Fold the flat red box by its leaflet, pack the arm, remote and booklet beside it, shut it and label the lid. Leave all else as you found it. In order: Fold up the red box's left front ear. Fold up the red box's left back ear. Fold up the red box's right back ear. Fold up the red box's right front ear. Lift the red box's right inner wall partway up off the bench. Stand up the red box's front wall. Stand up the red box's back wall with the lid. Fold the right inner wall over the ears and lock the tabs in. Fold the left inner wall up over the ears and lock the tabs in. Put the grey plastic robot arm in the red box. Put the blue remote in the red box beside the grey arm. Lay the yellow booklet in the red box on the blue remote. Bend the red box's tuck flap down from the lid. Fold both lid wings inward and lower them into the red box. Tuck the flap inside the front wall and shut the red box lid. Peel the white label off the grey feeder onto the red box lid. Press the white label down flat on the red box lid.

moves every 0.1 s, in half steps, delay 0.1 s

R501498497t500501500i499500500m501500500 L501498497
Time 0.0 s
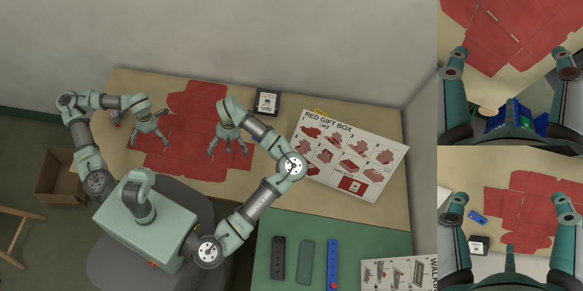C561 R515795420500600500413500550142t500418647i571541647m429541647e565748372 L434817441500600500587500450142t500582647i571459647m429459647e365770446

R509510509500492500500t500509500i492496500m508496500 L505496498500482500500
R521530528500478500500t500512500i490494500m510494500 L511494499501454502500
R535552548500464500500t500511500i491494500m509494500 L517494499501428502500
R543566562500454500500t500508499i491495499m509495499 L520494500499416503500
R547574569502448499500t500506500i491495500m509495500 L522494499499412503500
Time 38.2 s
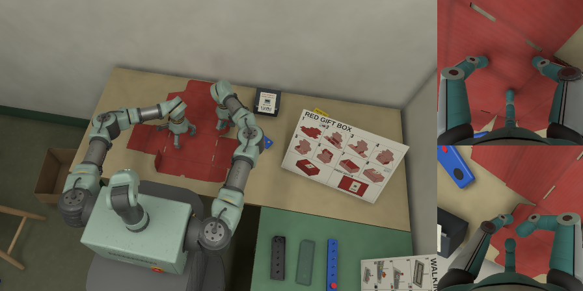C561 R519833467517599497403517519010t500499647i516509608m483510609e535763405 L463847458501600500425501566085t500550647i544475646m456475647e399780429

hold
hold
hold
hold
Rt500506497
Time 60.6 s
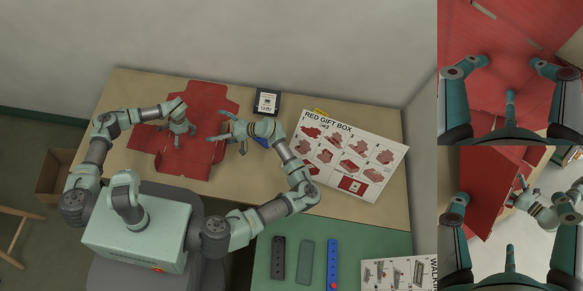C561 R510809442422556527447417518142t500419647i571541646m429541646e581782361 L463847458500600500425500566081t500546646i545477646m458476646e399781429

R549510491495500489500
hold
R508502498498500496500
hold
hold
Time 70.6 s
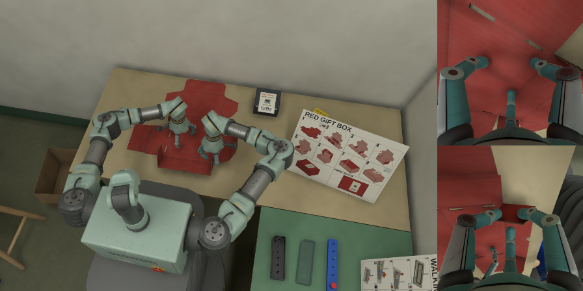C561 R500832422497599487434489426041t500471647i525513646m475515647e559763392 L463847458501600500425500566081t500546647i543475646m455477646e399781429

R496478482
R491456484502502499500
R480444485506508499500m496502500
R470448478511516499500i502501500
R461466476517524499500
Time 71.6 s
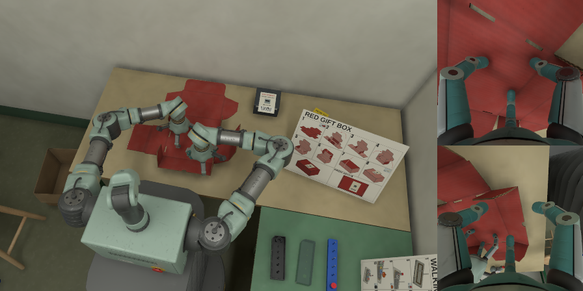C561 R488823413499600508416503446084t500450646i544525646m456525647e557761394 L463847458501600500425500566081t500546647i543475646m455477646e399781429

R440524494522534499500e441520535
R439532501522532499500
R442536507519528498500
R451532509515522500500
R468522508511514499500
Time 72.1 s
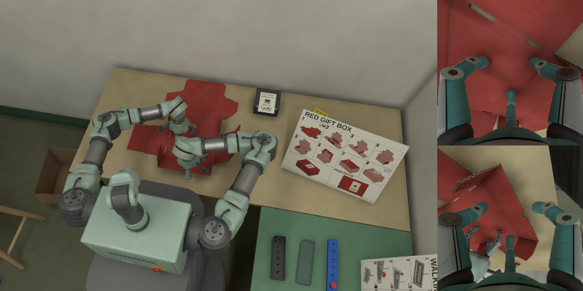C561 R476830414504597522406511466084t500450646i544525646m456525647e543766401 L463847458501600500425500566081t500546647i543475646m455477646e399780429

R485510505
R494502501502502499500
hold
hold
R500498500
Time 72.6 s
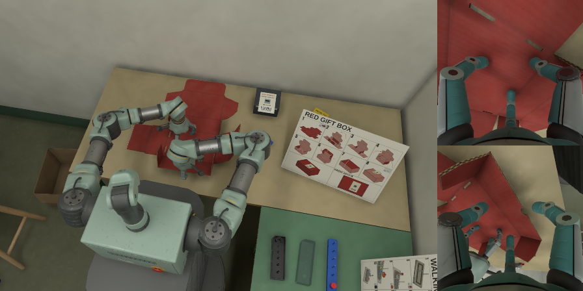C561 R474831414505597524406512470084t500450646i544525646m456525647e541767402 L463847458501600500425500566081t500546646i543475646m455477646e399780429

hold
hold
R502498499
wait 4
R506524508500498500500
R513546518500494500500
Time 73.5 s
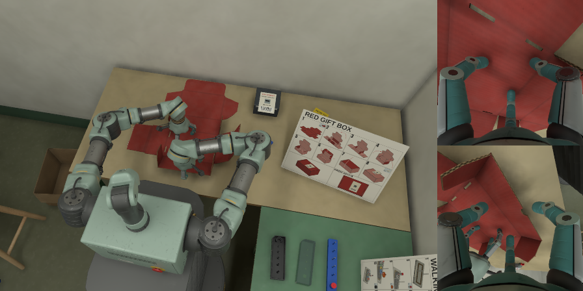C561 R475831414505597524406512469084t500450646i544525646m456525647e541767402 L463847458501600500425500566081t500546646i543475646m455477646e399780429

R518558534
R516546545500496500500
R511510548500498500500
R507476545
R506454548
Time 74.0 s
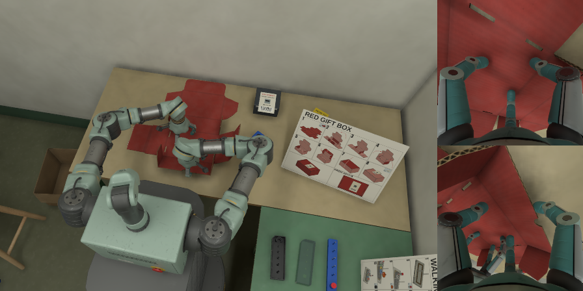C561 R478839422504597524406512467086t500450646i545526646m456525647e544773400 L463847458501600500425500566081t500546646i543475646m455477646e399780429

R508454551496500502500i498499500
R510468561487500501500i496498500
R510484566477500504500
R508506560471500504500i493496500
R505524544468500508500i492495500
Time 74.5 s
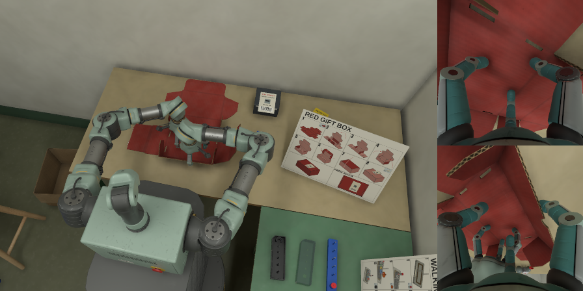C561 R480833433503599515406508466089t500450646i549529646m456525647e544767401 L463847458501600500425500566081t500546647i543475646m455477646e399780429

R503542525474500505500i490494500
R500554509482500504500i489494500
R500558504i488493500
R499556503
R500548504i491495500
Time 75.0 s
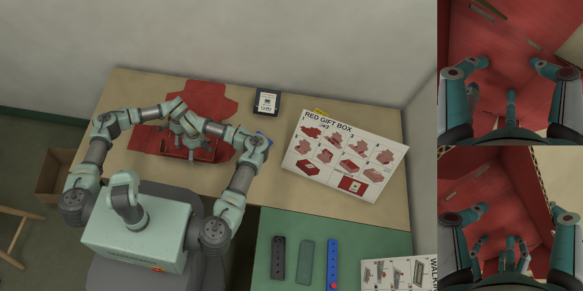C561 R480843436500600500406500465084t500450646i543525646m456525647e540774401 L463847458501600500425500566081t500546647i543475646m455477646e399780429

R500540504
R502536504
R501532502i497498501
R500524500i499499501
Ri500500501
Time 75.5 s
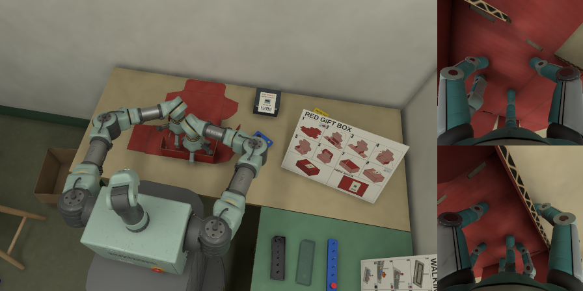C561 R480848437499600501406500465080t500450646i539522647m457525646e539777401 L463847458501600500425500566081t500546647i542475646m455477646e399781429

Ri501500501
Ri501501501
Rt500499501i502501500m498500501
Ri503502500
L494508496
Ri502502500m497499501 L494484496
Ri502501500 L494462496t500503500i501500501
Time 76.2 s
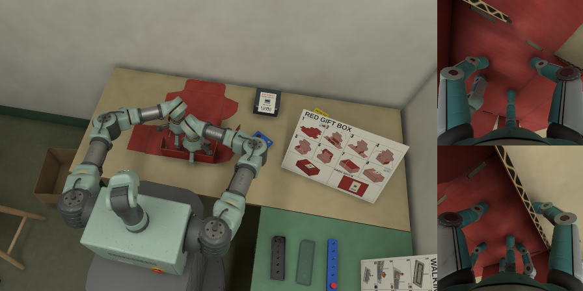C561 R480848437500600502406500465083t500450646i542524647m457526646e539777401 L463847458501600500425500566082t500547647i542475646m455477646e399781429

L497444497i502500500m501499500
L500446500t500501500
Rm496499502 L499468498t500501500
Rt500498501m495499502
Ri499500500
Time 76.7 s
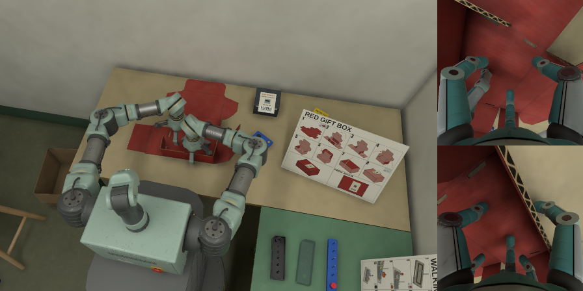C561 R480848437500600502406501465085t500450647i545525647m458526646e539777401 L462839457500600500425500566085t500550647i543475646m456475647e398775431

Ri499500499
Ri498500499m494499501
hold
Rm494500501
Rm493500501 L501500502
Ri499500501 L502500504
hold
Rt500498500
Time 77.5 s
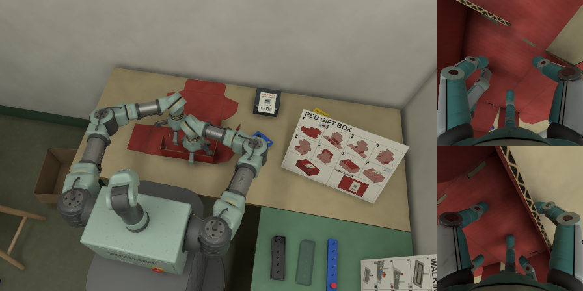C561 R480848437500600502406500465084t500450647i544526646m458525647e540777401 L462839458500600500425500566085t500551647i544475646m456475647e398775431

Rm492500501
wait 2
L500470500500498500500t500492500i493504500m507504500
Rm491500500 L500442504t500488500i489506500m510506500
L496416515502500499500t500488500m511506500
L488416527502508499500t500488500i490506500m511506500
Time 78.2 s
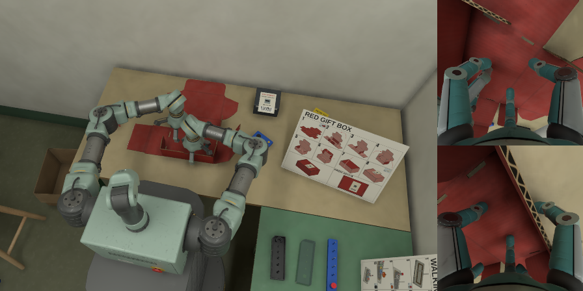C561 R480848437499600502406500465085t500449646i544526647m457525646e540777401 L463833458500600500424500565069t500542647i537479646m463479647e398773431

Ri498499500m491501501 L476438544503520501500t500488500i490506500m511506500
R502522499 L467466559503532501500t500496499i496502499m504502499
L461488568505538502500t500489497i487508496m513508496
L458496572505542502500t500499500i498501500m501501500
L458498572507542501500t500491498i490506498m510506497
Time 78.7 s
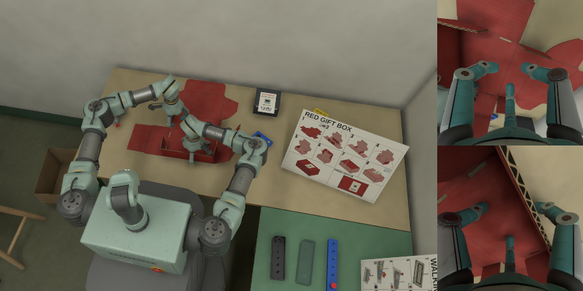C561 R480848437500600502406500465085t500449646i543525647m456525646e539777401 L457824469500600503437498578038t500527645i524487645m477487645e396763432

L460498571506542499500t500502501i502499502m498499502
L462500566506538499500t500495498i494503498m507503498
L467500557504534500500t500504502i504498502m496497502
Rt500499501 L478500539504522500500t500503501m497498501
Ri499499500m491502502 L489498518503512501500
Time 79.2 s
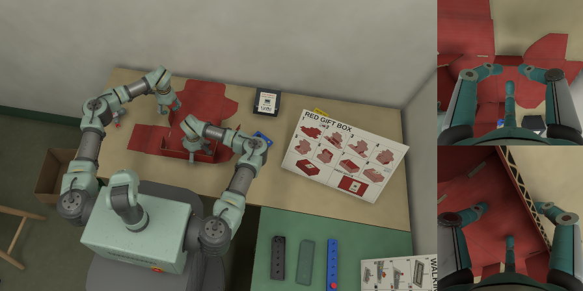C561 R480848437500600502406500465085t500449646i543525647m456525646e540777401 L449824483501600506462495592033t500526646i521488645m479488645e396761432

hold
R502522499496500500500
Rt500498501 L500500500
hold
Ri500500501 L500508500
L500524500
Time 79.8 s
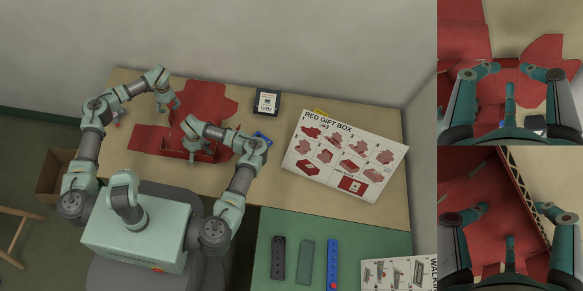C561 R480848437499600502406500465084t500450647i543525646m457525647e540777401 L448824484501600507465493593039t500528646i524486647m476486646e396761432

L500540500
Rt500498500 L500548500
L500548500
Ri499499499m490502500 L500544500
L500536500
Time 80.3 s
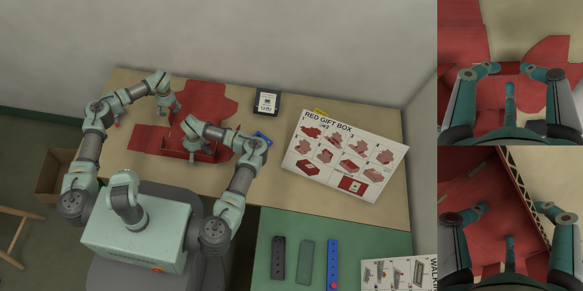C561 R480848437499600502406500465085t500450647i544526647m457525647e540777401 L448831484501600507465494593039t500528646i524486647m476486646e397765432

hold
Ri499500500 L500508500
hold
hold
Rt500497501 Lt500495500i495502500m504502500
Rm491502501
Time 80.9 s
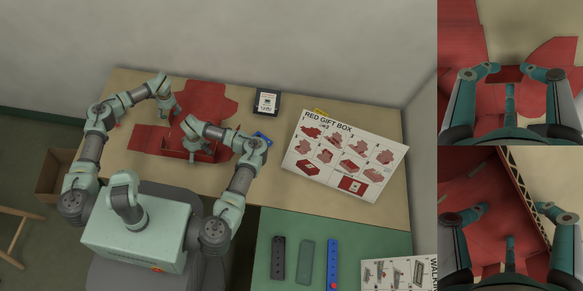C561 R480848437500600502406500465085t500450647i544525646m456525646e540777401 L448836484501600507465493593039t500528646i524486647m476486646e397768432

L502500499i495503500m504502500
Lt500495500i495503500m504502500
Rt500497500 Li495503500m504502500
Lt500496500i495503500m504502500
Lt500495500i495503500m504503500
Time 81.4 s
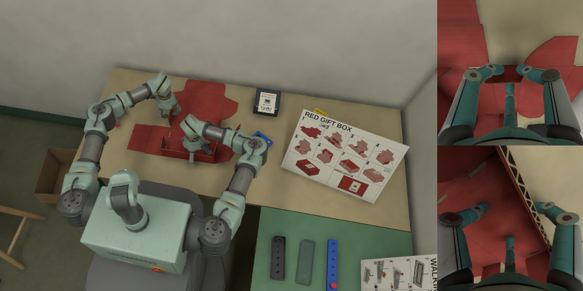C561 R480848437500600502406501465085t500450647i544525646m456525646e539777401 L448836484501600507465493593025t500521646i517490647m482489646e397768432

Li495503499m504503500
Lt500495500i495503499m504503500
Ri499499501 Lt500495500i495503500m504502500
Rt500497501 Lt500495500m504502500
Lt500495500i496502500m504502500
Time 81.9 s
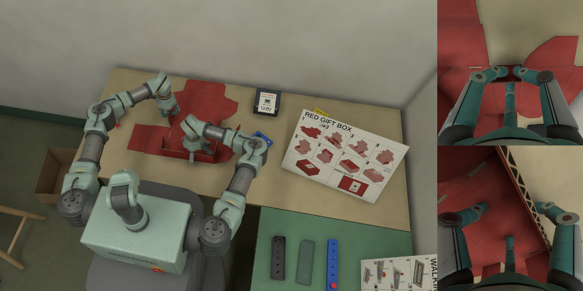C561 R480848437499600502406500465085t500450646i544525646m456525646e540777401 L448836484501600507465493593011t500514646i510494646m487493647e397768432

Rm492502501 Lt500495500i495503500m504503500
Lt500495500m501500500
Lt500495500i500500499m500500499
Ri499500500 Lt500497498i495503497m506503497
Lt500493495i489506492m512507493
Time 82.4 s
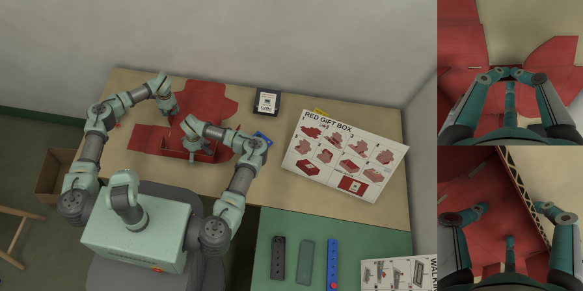C561 R480848437500600502406500465085t500450647i544525647m456525646e540777401 L448836484501600507465493593003t500508647i507496647m489493647e397768432

Rt500496501 Lt500489493i483510489m518511490
Lt500488493i483510488m518510489
Ri499500499
L502498499
Rt500496500
L504496498
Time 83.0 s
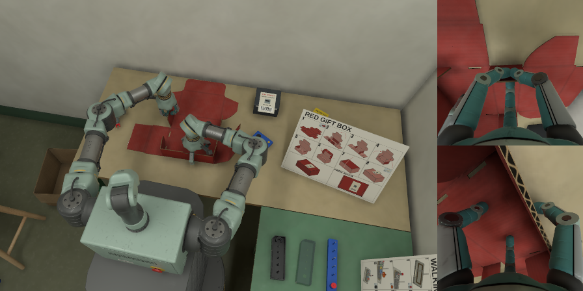C561 R480848437500600502406501465085t500450647i543525646m456525646e539777401 L448836484501600507465494593000t500507646i506497646m491495646e397768432

hold
Ri500500501 L504498500
Rm492502502
L504498500
hold
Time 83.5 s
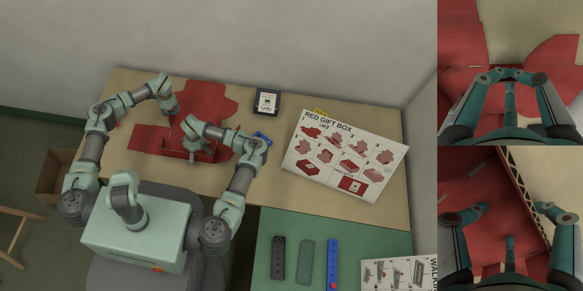C561 R480848437499600502406500465085t500449646i544526647m456525647e540777401 L449836484501600507465494593000t500507646i506497646m491495646e398768432

L502494495
Ri499499500m492503501 L500490487502500499500
L500484476504500498500
Rt500497501 L500480467506500499500
R501524497 L499480459506500499500
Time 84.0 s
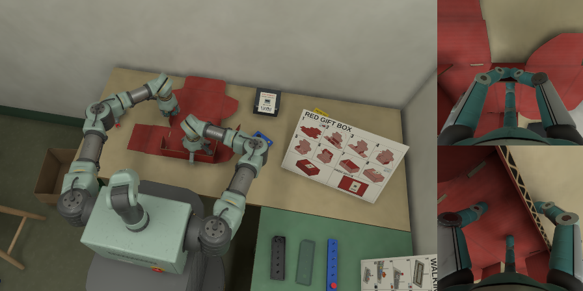C561 R480848437499600502406500465085t500449646i544525647m456525647e540777401 L450834481501600510465492593000t500507646i506498646m491495646e394767432

L499482450508500498500m517509489
L497486446508500498500
Rm492503500 L498492442508500498500e458508495
L496500443506500499500e462512493
Ri499499499 L493508442505500498500e464518492
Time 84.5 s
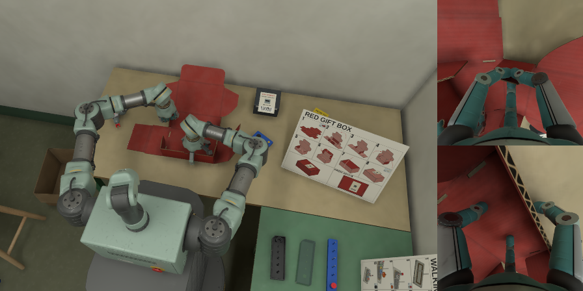C561 R480848437499600502406500465085t500449647i544525647m456525647e540777401 L449832471502599517464485592000t500507646i505498646m490498646e385767431

L492514444505500498500e465518492
Rm492503501 L492522444506500499500
Ri499500500 L493522457504500500500
L496514477
L501502502496500500500
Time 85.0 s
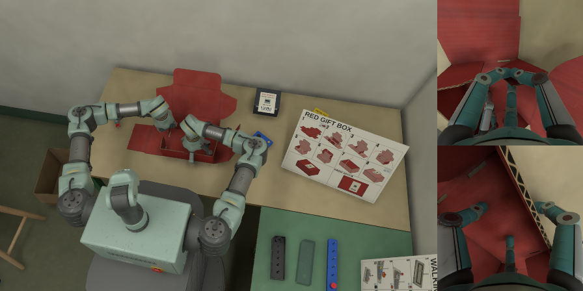C561 R480848437500600502406501465085t500449647i544525646m456525646e539777401 L448834462503597522464481591000t500507646i505498646m489498646e379770430

L503492521492500502500
Ri499501501 L506488532490500502500
L508488541490500502500
Rt500497500 L508490542492502502500
L507494543492500502500
